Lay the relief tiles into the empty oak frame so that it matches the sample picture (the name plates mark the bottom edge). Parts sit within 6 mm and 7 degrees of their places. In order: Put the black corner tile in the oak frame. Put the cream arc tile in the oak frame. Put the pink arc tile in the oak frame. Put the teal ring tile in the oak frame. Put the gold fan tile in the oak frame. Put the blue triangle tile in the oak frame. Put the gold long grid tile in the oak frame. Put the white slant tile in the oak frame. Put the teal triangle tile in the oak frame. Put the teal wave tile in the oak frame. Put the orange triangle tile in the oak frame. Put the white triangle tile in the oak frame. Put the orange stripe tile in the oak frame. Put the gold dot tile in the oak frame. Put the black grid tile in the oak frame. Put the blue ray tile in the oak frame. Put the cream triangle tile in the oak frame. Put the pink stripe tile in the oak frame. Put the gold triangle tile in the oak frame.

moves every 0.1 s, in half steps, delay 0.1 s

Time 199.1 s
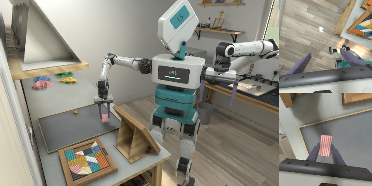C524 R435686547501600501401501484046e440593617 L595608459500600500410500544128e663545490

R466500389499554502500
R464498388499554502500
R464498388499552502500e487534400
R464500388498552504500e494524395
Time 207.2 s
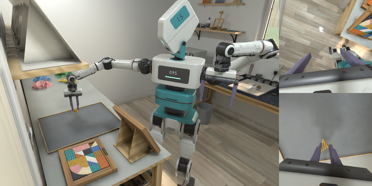C524 R373686575499600500403499474031e437598610 L595608459500600500410500544128e663545490

R556500398498516499500
R556500398498516499500
R557500401498516499500
R557500401498516499500
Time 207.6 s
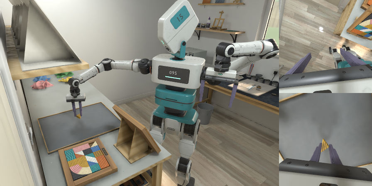C524 R388686550500600500401500488031e436601605 L595608459500600500410500544128e663545490

R555500400501516498500e487516450
R555500400501518498500
R556500398500518500500
R557502401500516500500
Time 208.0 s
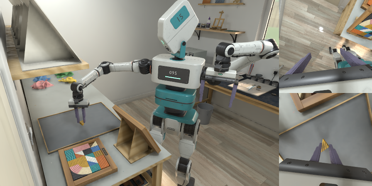C524 R398686531500600501400500499031e434604597 L595608459500600500410500544128e663545490

R555500400498516499500
R555500400498516499500
R554500402500516500500
R554500403499516502500
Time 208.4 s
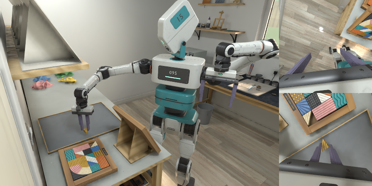C524 R411686508501600500401501512031e433609582 L595608459500600500410500544128e663545490

R550500411499514502500
R542502425497512501500
R532504442498510499500
R521506461500506500500
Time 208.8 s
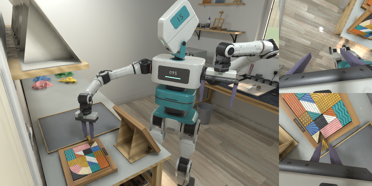C524 R421686490500600500403500522031e435612565 L595608459500600500410500544128e663545490

R513506475
R508506486498502499500
R502506495
R501504498500500500500
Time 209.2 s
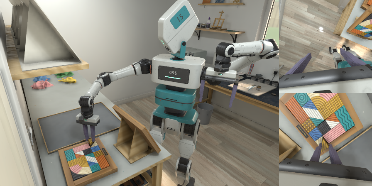C524 R424687485500600500403500525031e437614559 L595608459500600500410500544128e663545490

hold
hold
hold
R500506500
R498514499
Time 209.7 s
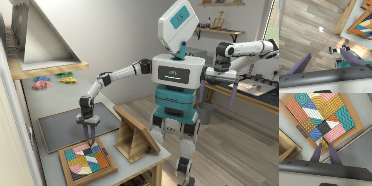C524 R424688485500600500403500525031e438614559 L595608459500600500410500544128e663545490

R501514494
R504510491
R503508493
R501508498500500500510
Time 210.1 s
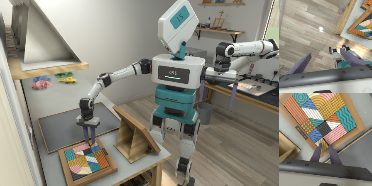C524 R424690484500600500403500525031e438615557 L595608459500600500410500544128e663545490

R500506500500500500506
hold
hold
hold
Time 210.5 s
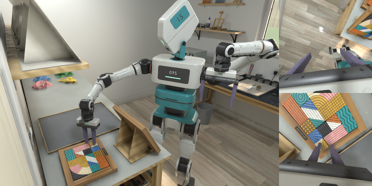C524 R424692483500600500403500525041e439615557 L595608459500600500410500544128e663545490

hold
hold
hold
R500476500
R497454503500502500533
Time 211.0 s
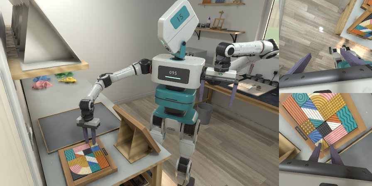C524 R424692483500600500403500525037e439615557 L595608459500600500410500544128e663545490

R483454510500508500500
R468462519500518500500
R447456531500528500500
R429444541501536498500
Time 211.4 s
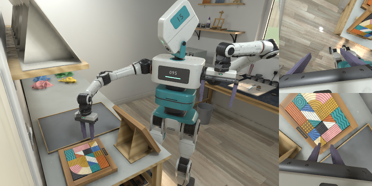C524 R421682486500600500405500532052e437612559 L595608459500600500410500544128e663545490

R421440546501540498500
R421438546500540500500
R423438547502540501500
R423440545502540501500
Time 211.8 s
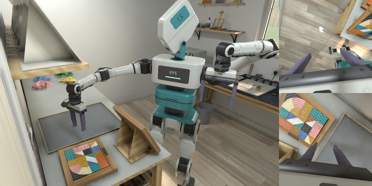C524 R402667497501600500421501561070e434604564 L595608459500600500410500544128e663545490

R433448538501536503500
R447458531501528503500
R462470521500520500500
R476482514500512500500
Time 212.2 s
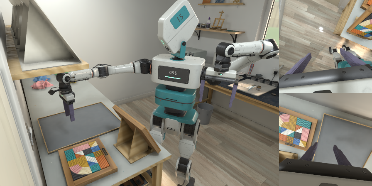C524 R389657504500600500437500578070e434600563 L595608459500600500410500544128e663545490

R488492508
R494496504501502503500
hold
hold
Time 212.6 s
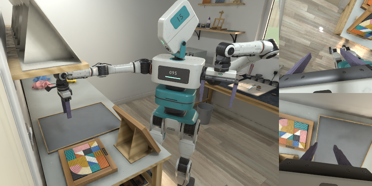C524 R386655506500600500442500581070e434598562 L595608459500600500410500544128e663545490

hold
hold
hold
hold
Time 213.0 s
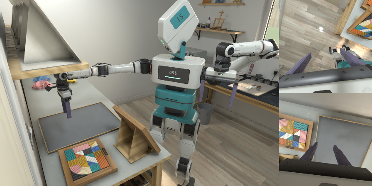C524 R386655506500600500442500581070e434598563 L595608459500600500410500544128e663545490

hold
hold
hold
hold
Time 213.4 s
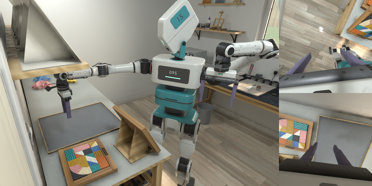C524 R386655506500600500442500581070e434598563 L595608459500600500410500544128e663545490

done
